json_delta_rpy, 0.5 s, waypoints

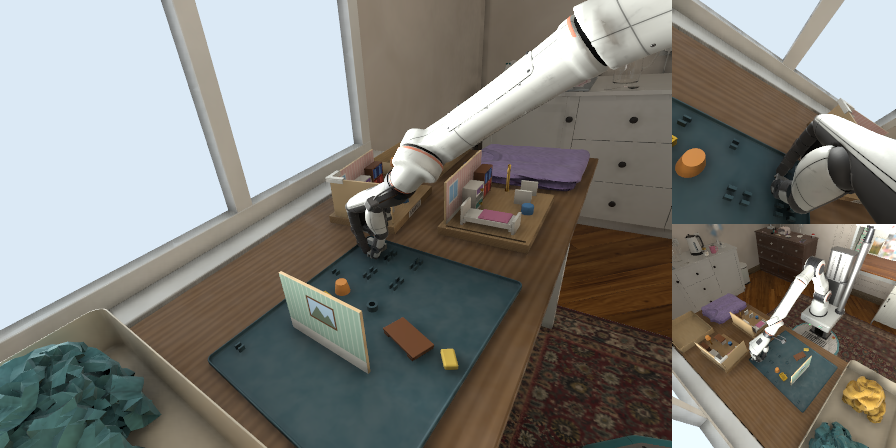R 764 -36 26, 5 -2 -100, 97 -24 5, 0, tips 21 52 177, 23 81 178, 9 62 97, -14 57 86, -30 57 78. Base. Camera 337 532 486, 60 -65 -47, -78 -61 -14

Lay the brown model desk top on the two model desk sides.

{"arm": {"position": {"x": -21.1, "y": 3.7, "z": 23.3}, "rotation": {"roll": 0.2, "pitch": -0.1, "yaw": 2.5}, "thumb": {"thumb_x": 1.1, "thumb_y": 13.4, "thumb_z": -3.9}, "index": {"index_x": 2.0, "index_y": -12.2, "index_z": -4.0}, "middle": {"middle_x": 0.1, "middle_y": 0.3, "middle_z": -6.6}, "ring": {"ring_x": -0.6, "ring_y": 1.7, "ring_z": -6.2}, "little": {"little_x": -0.5, "little_y": 2.0, "little_z": -5.1}}}
